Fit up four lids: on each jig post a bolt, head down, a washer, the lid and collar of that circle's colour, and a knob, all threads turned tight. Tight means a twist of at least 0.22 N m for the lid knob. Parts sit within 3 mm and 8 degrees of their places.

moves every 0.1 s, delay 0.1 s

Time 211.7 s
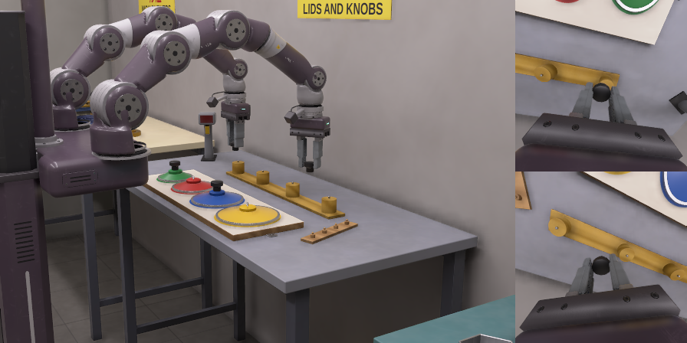C514 R534606687500600499410500544031e482515655 L483606760499600500448500585031e431513731

R484498484500491500500 L488499482500492500500
R476498476500487500500 L483498473500488500500
R469499470500483500500 L478498466500484500500
R467499468500481500500 L476499462500483500500
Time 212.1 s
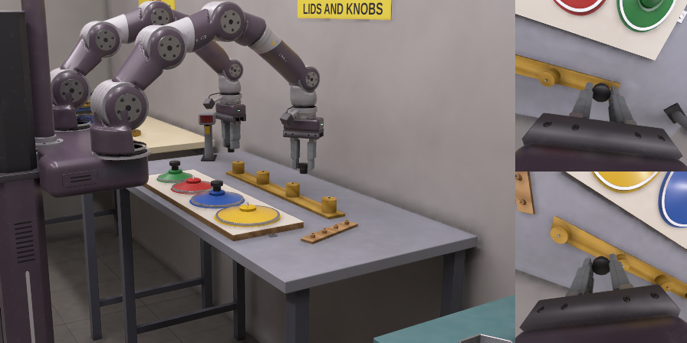C514 R528606680500600500406500533031e479509651 L479606753500600500439500579031e428508727

R466499467499481501500 L476499462499483500500
R466499466499481501500 L476499462499482501500
R466499466500481501500 L476499462499482501500
R466499466500481500500 L477500462499482500500
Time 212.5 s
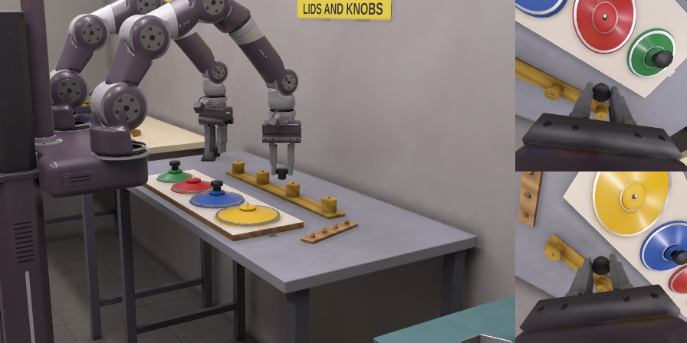C514 R514606666500600500400500504031e470499643 L468606736500600500420500559031e422499718

R466501467499481500500 L477501462500482500500
R467506468499482501500 L477505463500483500500
R470511471499483501500 L479510466499485500500
R481513481499488500500 L486512478499490500500
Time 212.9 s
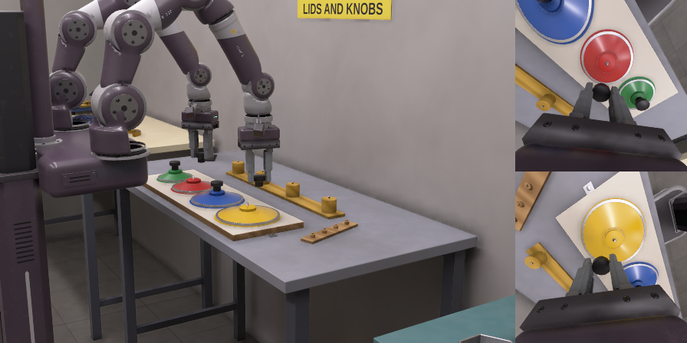C514 R499607651500600500403500476031e462493635 L458607720500600501407499536031e417495709

R491512491500495500500 L493512490499495500500
R496509497500498500500 L497509497
R498504499500497500500 L499504499500496500500
R500500500500488500500 L499501500500481500500
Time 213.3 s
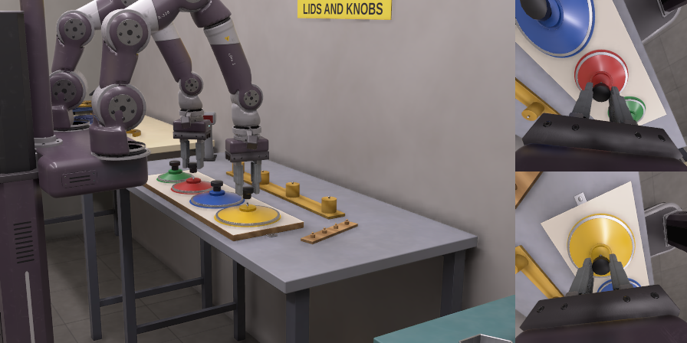C514 R494613645500600500406500465031e463494633 L455612713500600500404500526031e418496707

R500499501500477500500 L499500500500466500500
R500499501500472500500 L499499500500459500500
R501499501500471499500 L499499500500458500500
R500499501500471499500 L499499500500457500500
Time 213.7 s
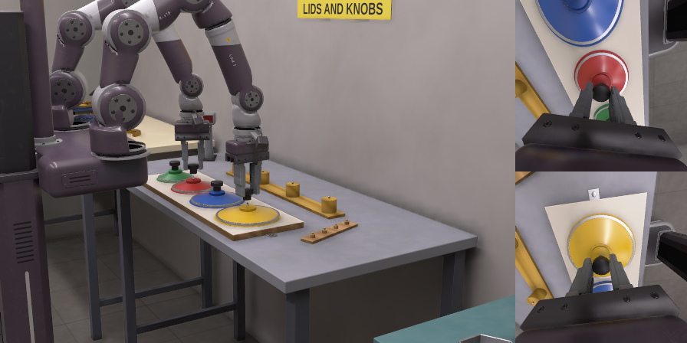C514 R494613646499600500421500439031e463494634 L455613713499600500402499483031e418496707

R499499500500471500500 L499499500500457500500
R499499500500472500500 L499499500500458499500
R499499500500474500500 L499499500500460499500
R499499500500484500500 L499499500500476500500
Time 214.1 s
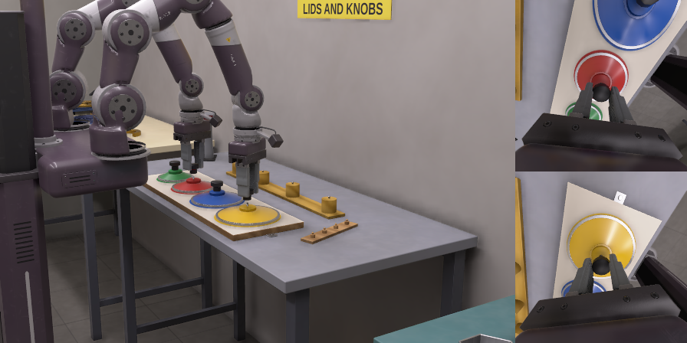C514 R494613646500600500455500411031e463494634 L455613713500600500433500426031e418496707

R499499500500494500500 L499499500500491500500
hold
hold
L499500500
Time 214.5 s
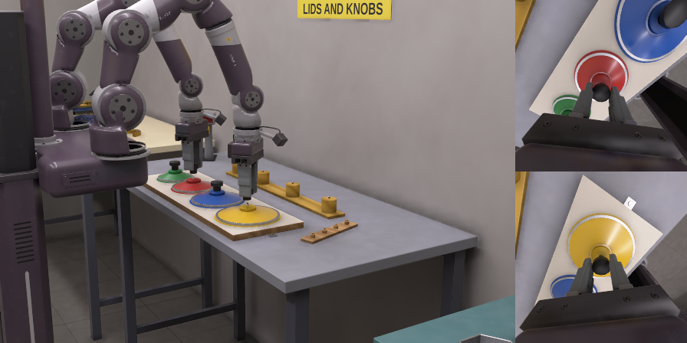C514 R494613646500600500469500405031e463494634 L455613713500600500451500413031e418496707

R500501500500500499500 L499502500
R501503500500499499500 L500503500
R500504500 L500504500
R499504500 L499504500
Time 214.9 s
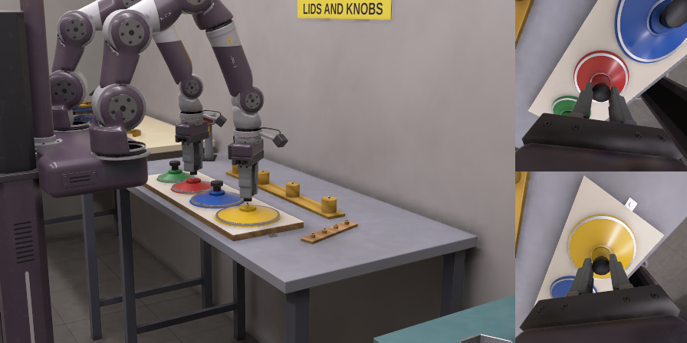C514 R495614646500600500470500405031e464495634 L455614713500600500450500413031e419497707

R499504500 L499504500500500500500
R499504500 L499504500
L499503500
hold
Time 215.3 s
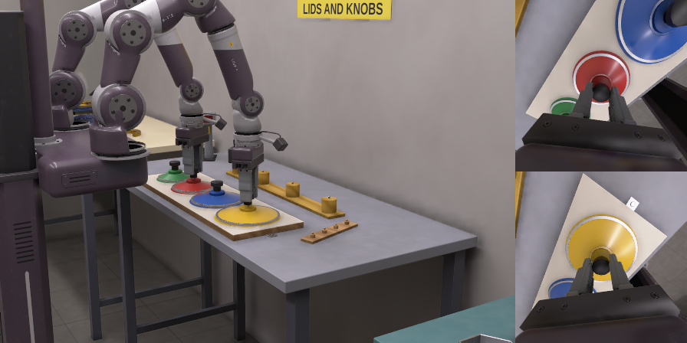C514 R495616646500600500470500405031e465496635 L455616713499600500450499413031e420498707

hold
hold
hold
R499498500500500500510
R499498500500500500509
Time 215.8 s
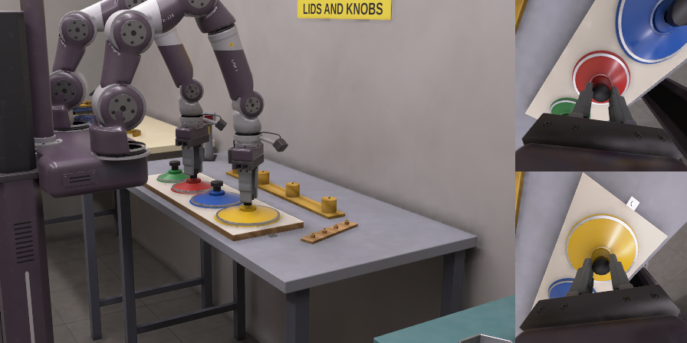C514 R495617646500600500470500405031e466496635 L455616713499600500450499413031e420498707

hold
hold
hold
R498500500
R496500500
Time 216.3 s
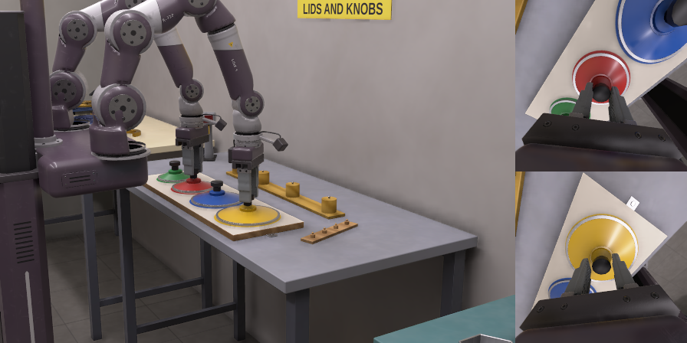C514 R495616646500600500470500405040e465496635 L455616713499600500450499413031e421498707

hold
hold
R500499500500500500485
hold
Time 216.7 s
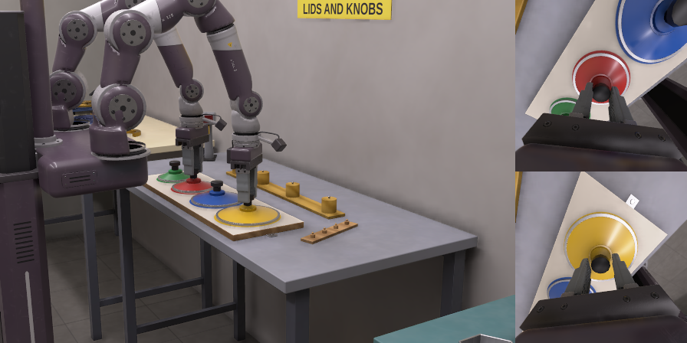C514 R494616646500600500470500405040e465496635 L455616713499600500450499413031e421498707

R499499500
hold
R499499500500503500492 L499499500500504500500
R499500500500522500500 L499500500500523500500
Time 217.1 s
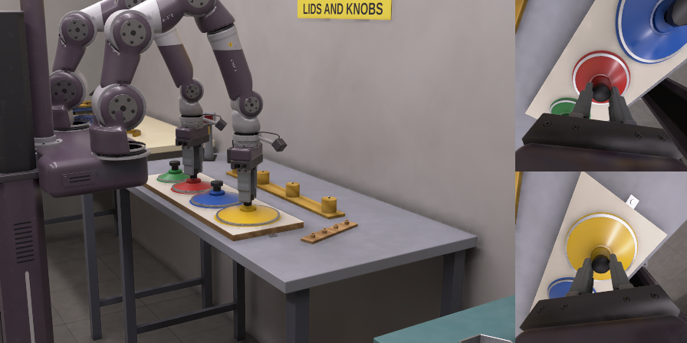C514 R494616646500600500469500405031e465496635 L455616713499600500450499413031e421498707

R499501500500543500500 L499500500500543500500
R499502500500552500500 L500501500500551500500
R499502500500554500500 L500502500500553500500
R499502500500553500500 L499502500500553500500
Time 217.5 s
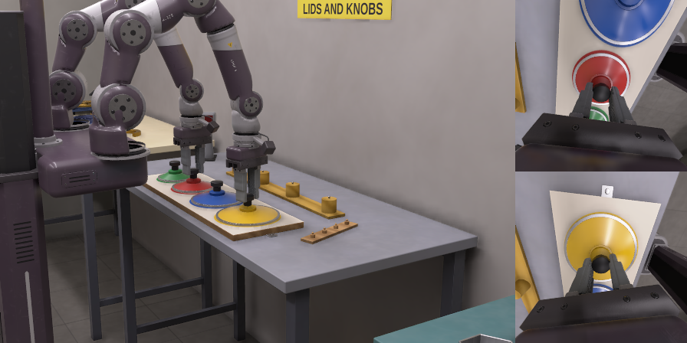C514 R494616646500600500425500434031e465496635 L455616713499600500413499452031e421499707

R500502500500553500500 L499502500500553500500
R500502500500554500500 L499502500500554500500
R500502500500554500500 L499502500500553500500
R500502500500554500500 L499502500500553500500
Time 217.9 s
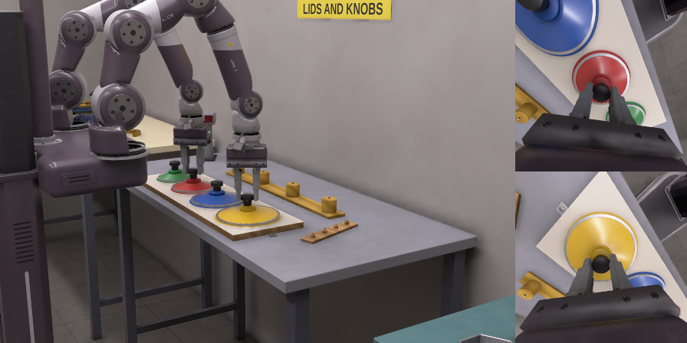C514 R494616646500600500400500510031e466496635 L455616713499600500405499530031e421498707

R500502500500553500500 L499502500500553501500
R500502500500554499500 L499502500500554501500
R499502499500554499500 L499502500500554500500
R500502499500553500500 L499502500500552500500
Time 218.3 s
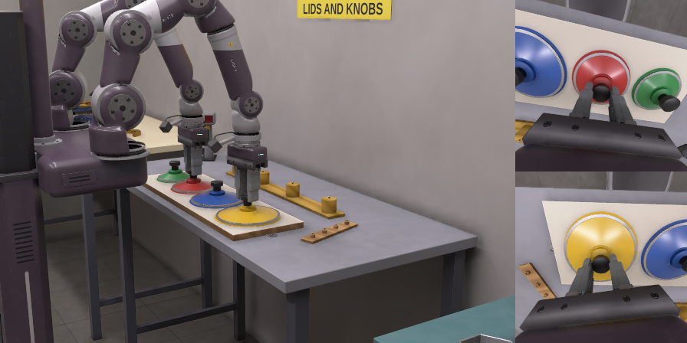C514 R494617646500600500440500580031e465496635 L455616713499600500458500591031e421499707

R500502499500554500500 L499502500500553500500
R500502499500554500500 L499502500500554500500
R499502499500554500500 L499502500501554500500
R499502499500553500500 L499502500501553500500
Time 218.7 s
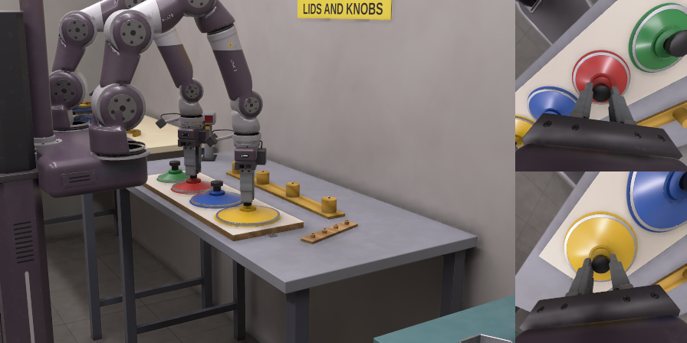C514 R494617646500600500517500598031e466496635 L455616713499600499537501593031e421498707

R499502499500554500500 L499502500500554500500
R499502499500554500500 L499502500500554500500
R499502499500553500500 L499502500500553500500
R499502499500554501500 L499502500500553500500
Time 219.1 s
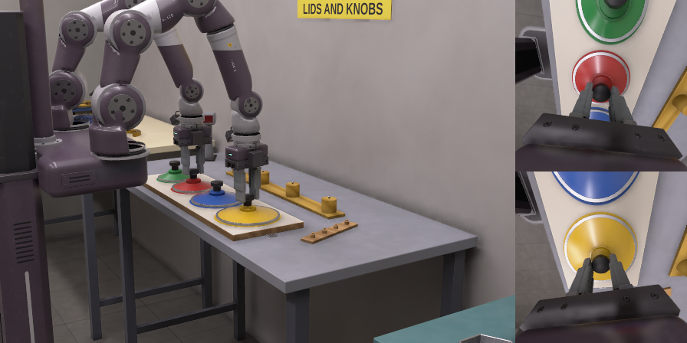C514 R494617646500600501584499555031e465496635 L455616713499600500593501536031e421498707

R499502500500554501500 L500502500500553500500
R499502500499554500500 L500502500500553500500
R499502500500553500500 L500502500500553499500
R499502500500553500500 L499502500500553499500
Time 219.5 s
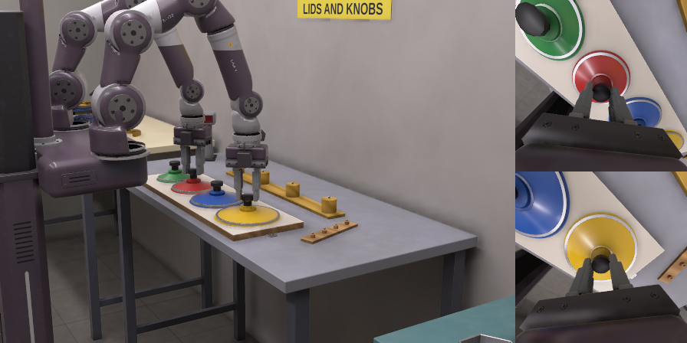C514 R494617646500600500597500475031e466496635 L455616713498600500590501457031e421499707

R499502500500550500500 L500502500500549500500
R499502500500531500500 L500502500500531500500
R499502500500511500500 L500502500500511499500
hold
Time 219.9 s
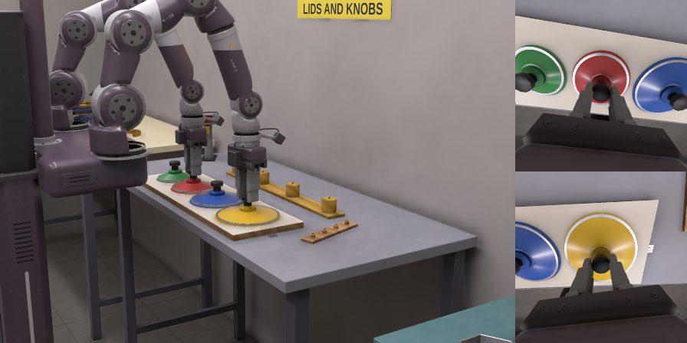C514 R494617646500600500561500421031e466496635 L454616713499600500544501410031e421499707

hold
R499500500500499500510 L500500500500500500510
R499499500500496500509 L500499500500496500509
R499499500500477500500 L499499500500477500500
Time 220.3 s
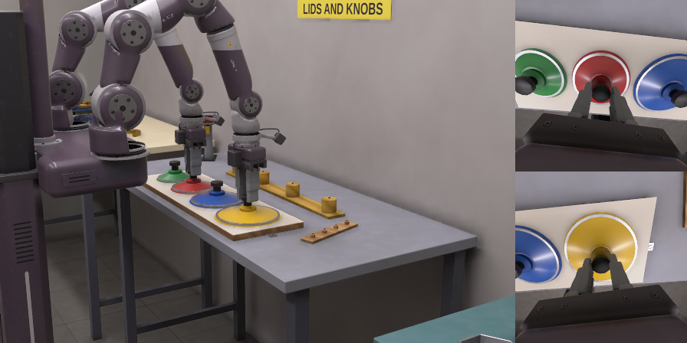C514 R494617646500600500560499420040e465496635 L455616713499600500542501409041e421499707

R499498500500456500500 L499498500500457499500
R499499499500448500500 L499499500500447499500
R499499499500447500500 L498499500500446500500
R499499500500446500500 L499500500500446500500
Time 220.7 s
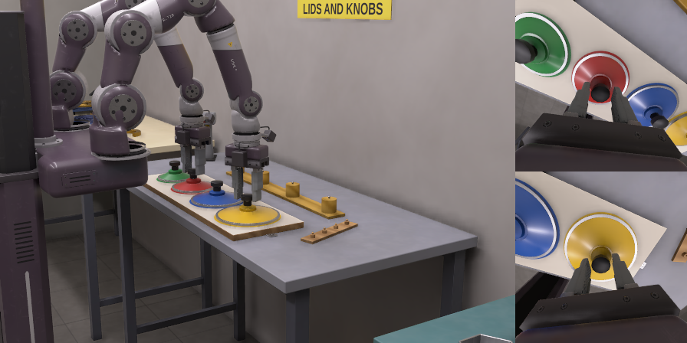C514 R494616646500600500593500462040e465496635 L455616713500600500583500445040e421498707

R499499500500446500500 L499500500500446500500
R499500500500446500500 L499500500500447500500
R499500500500447500500 L499499500500447500500
R499499500499447500500 L499499499500447500500
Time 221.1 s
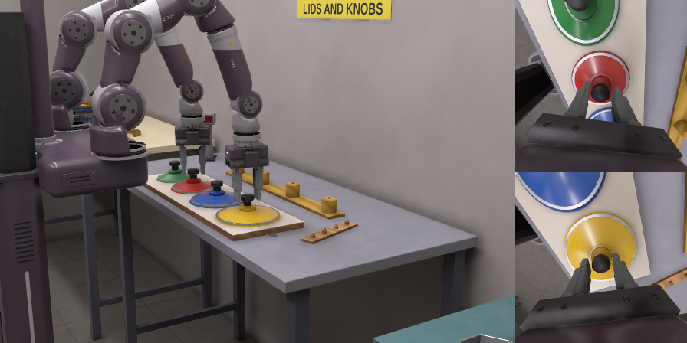C514 R494616646500600500590500543040e465496635 L455616713499600500597501524040e421498707

R499499500499446500500 L499499500500446500500
R499499500500447500500 L499500500500447500500
R499500500500447500500 L499500500500447500500
R499500500500447500500 L499499500500447500500
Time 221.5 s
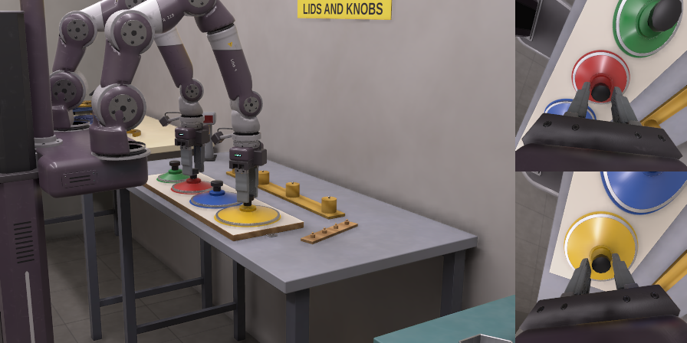C514 R494616646500600500530500595040e465496635 L455616713499600500548500587040e421498707

R499499500500446500500 L499499500500446500500
R499499500500446500500 L499499500500446500500
R499499500499446500500 L499500500500446500500
R499499500499446500500 L499500500500446500500
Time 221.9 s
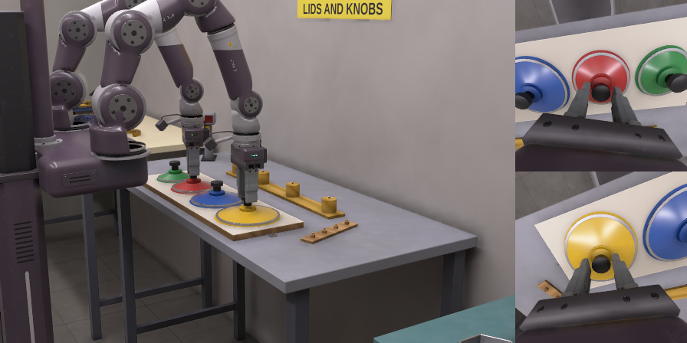C514 R494616646500600500451500587040e465496635 L455616713499600500469500595040e421498707

R499499500500446500500 L499499500500446500500
R499499500500446500500 L499499500500446499500
R499499500500446500500 L500499500500446499500
R499500500500447500500 L499499500500447500500
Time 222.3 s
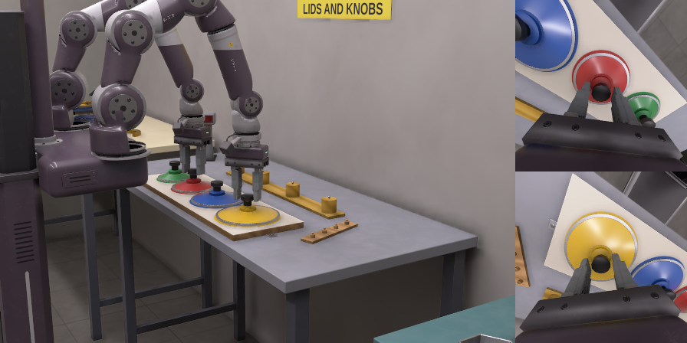C514 R494616646500600500403500523040e465496635 L455616713499600500409499542040e421498707

R500500499500447499500 L499500499500446500500
R500499499500447499500 L499500499500447500500
R499499500500446500500 L499499500500447500500
R499499500500447500500 L499499500500447500500
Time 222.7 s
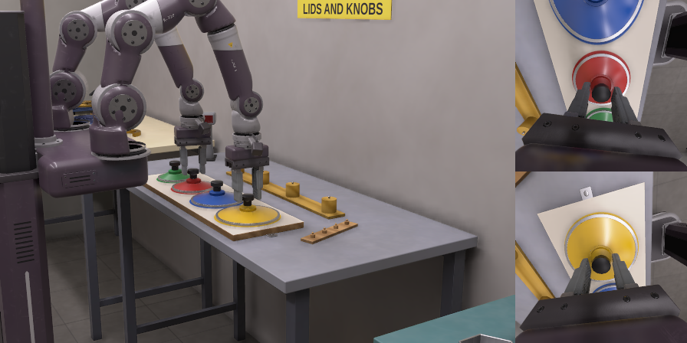C514 R494617646500600500417500444040e466496635 L455616713499600500408499462040e421498707

R499499500500447500500 L499499500500447500500
R499499500500447499500 L499499500501446500500
R499499500500450499500 L499499500501449500500
R499499500500469500500 L499500500500469499500
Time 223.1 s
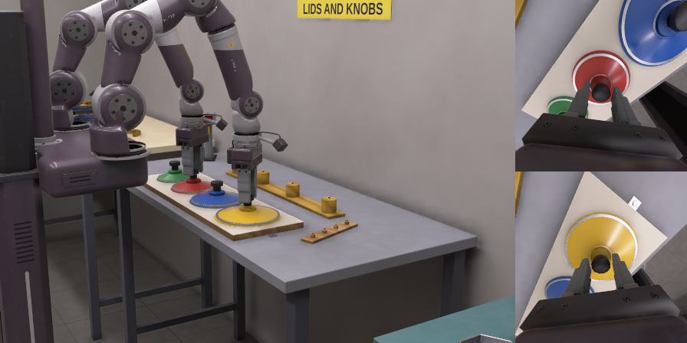C514 R494616646500600500484500401040e466496635 L455616713499600500465499406040e421498707

R499499500500489500500
L499499500500499500500
R499499500500500500485 L499499500500500500485
hold
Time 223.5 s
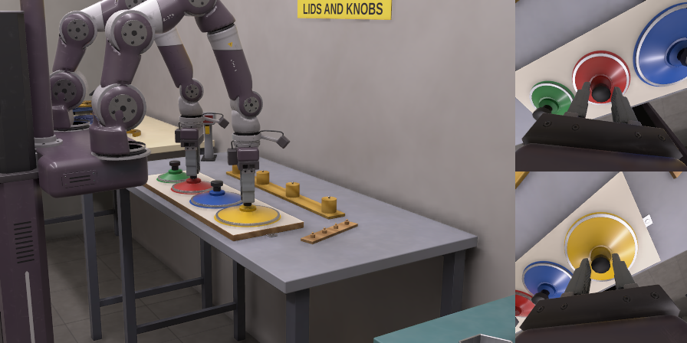C514 R494616646500600500512500401040e466496635 L455616713499600500492500400040e421498707

R499500500
hold
R499500500500504500500 L499500500500504500492
R499501500500523500492 L499501500500523500500
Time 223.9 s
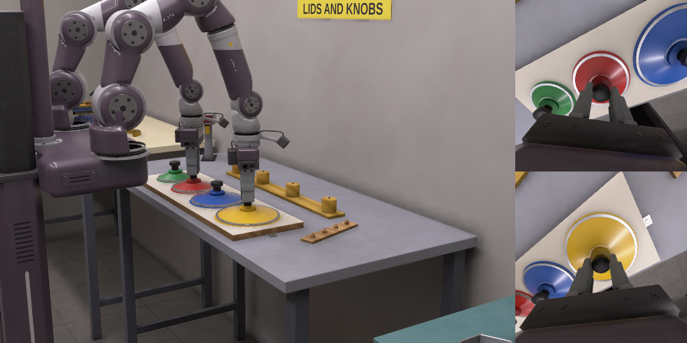C514 R494616646500600500512500401031e466496635 L455616713499600500492500400031e421498707

R499501500500543500500 L499501500500543500500
R499502500500552500500 L499502500500552500500
R499503500500555500500 L499503500500555500500
R499503500500554500500 L499503500500554500500
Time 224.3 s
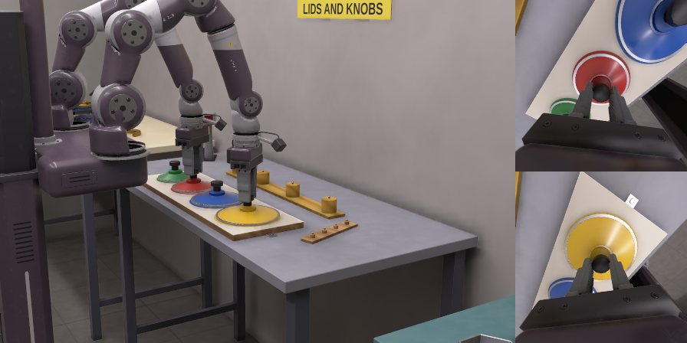C514 R494616646500600500459500409031e466496635 L455616713500600500441500419031e421498707

R500503500500554500500 L499503500500554501500
R500503500500554500500 L499503500500554501500
R500503500500554500500 L499503500500554500500
R500503500500554500500 L499503500500554500500
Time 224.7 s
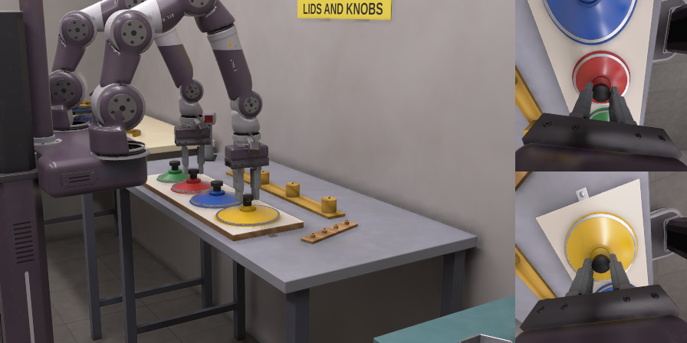C514 R494616646500600500405500468031e466496635 L455616713499600500401499488031e421499707

R500503500500555500500 L499503500500555500500
R500503500500555500500 L499503500500555501500
R500503500500554500500 L500503500500553501500
R500503499500554500500 L500503500500554500500
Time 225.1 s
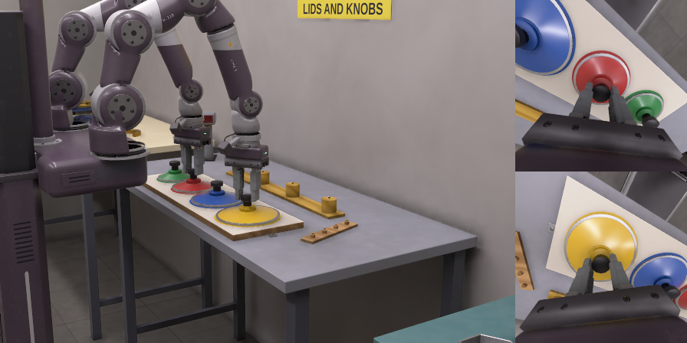C514 R494616646500600500412500548031e466496635 L454616713499600500423500564031e421499707

R500503499500554500500 L500503500500554500500
R500503499500555500500 L500503500500555500500
R500503499500555500500 L500503500500555500500
R500503499500554500500 L500503500500554500500
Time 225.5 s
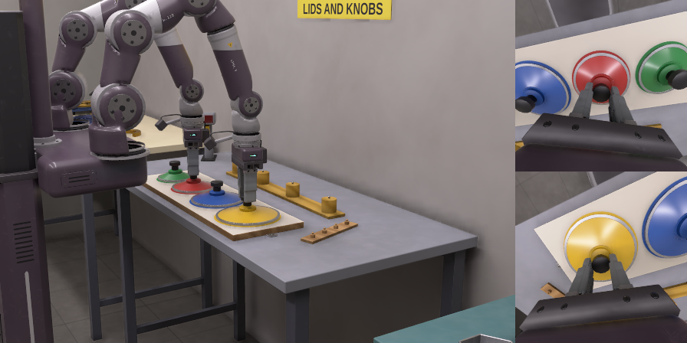C514 R494617646500600500476500597031e466496635 L454616713499600500495500600031e421499707

R499503499500554500500 L500503500500554499500
R499503499500554500500 L500503500500555499500
R499503499499554500500 L500503500500554500500
R499503499500554501500 L500503500500554500500
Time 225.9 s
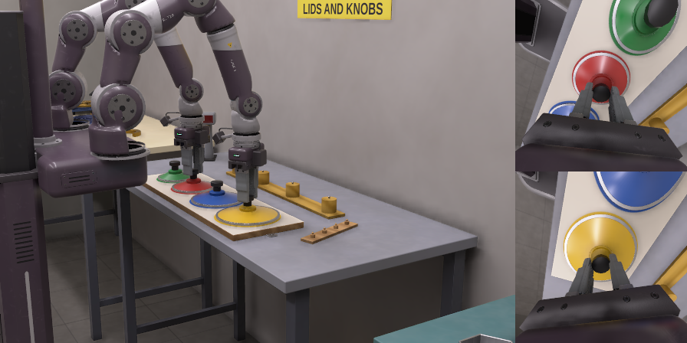C514 R494617646500600501554499584031e466496635 L454616713499600500570501571031e421499707

R499503499500554500500 L500503500500554500500
R499503499500554500500 L500503500500553499500
R499503499500554501500 L500503500500554499500
R499503499500554501500 L500502500500554500500
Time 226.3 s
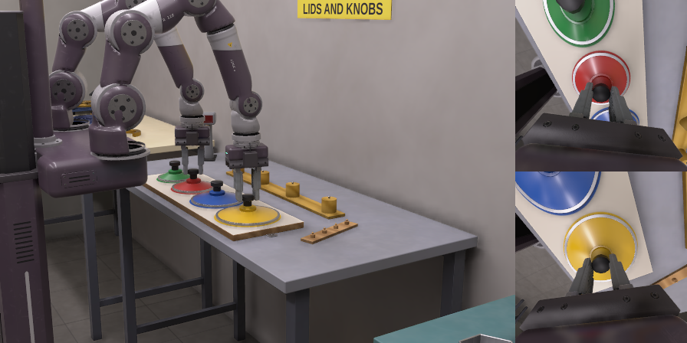C514 R494617646501600500598499517031e466496635 L454616713499600500600501498031e421499707

R499503500500554500500 L500502499500555500500
R499502500500554500500 L500502499500555500500
R499502500500550500500 L499502500500550500500
R499502500500532501500 L499502500499532500500
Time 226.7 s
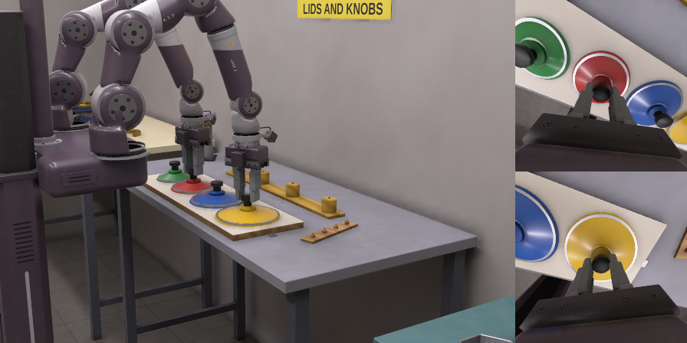C514 R494617646501600500580500440031e466496635 L455616713499600500566501425031e421499707

R499502500500512500500
R499502500500503500500 L499502500500502500500
hold
hold
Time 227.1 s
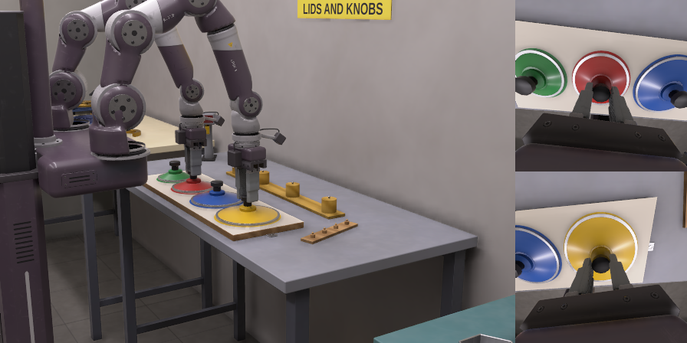C514 R494617646500600500560500420031e466496635 L455616713499600500543500410031e421499707

R499501500500500500510 L499501500500500500510
R499500500500496500509 L499500500500496500509
R499499500500477500500 L500498500500477500500
R499498500500457500500 L499498499500457500500
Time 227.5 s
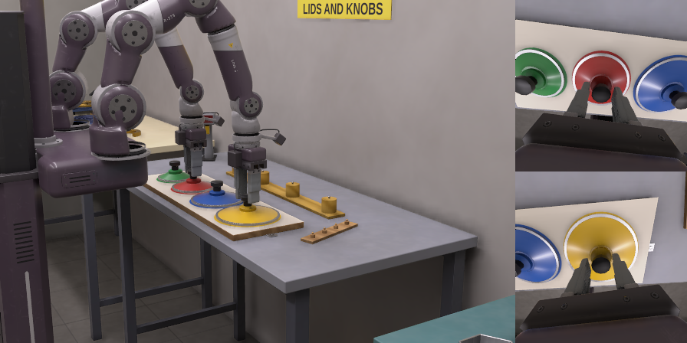C514 R494617646500600500562500421040e466496635 L455617713499600500545501411040e421499707

R499499500500448500500 L499499499500448499500
R499499500500447500500 L499500500500447499500
R499499500500446500500 L499500500500446500500
R499499500500447500500 L499500500500447501500
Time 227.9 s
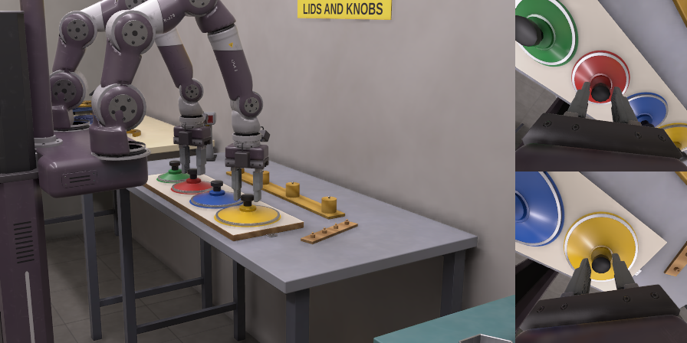C514 R494617646500600500598500482040e466496635 L455616713500600500593500464040e421498707

R499500500500446500500 L499499500500446500500
R499500500500446500500 L499499500500446500500
R499499499500447500500 L499499500500447500500
R499499499500447500500 L499500500500447500500
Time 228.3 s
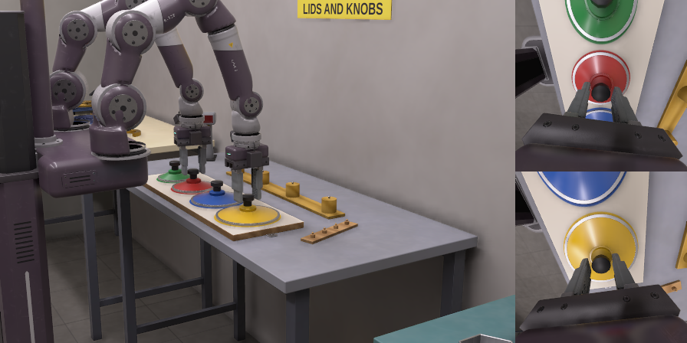C514 R494617646500600500580500560040e466496635 L455616713499600500590501544040e421498707

R499499500500447500500 L499500500500447500500
R499500500500446500500 L499500500500446500500
R500500500500446500500 L499499500500446500500
R500499500500446500500 L499499500500446500500
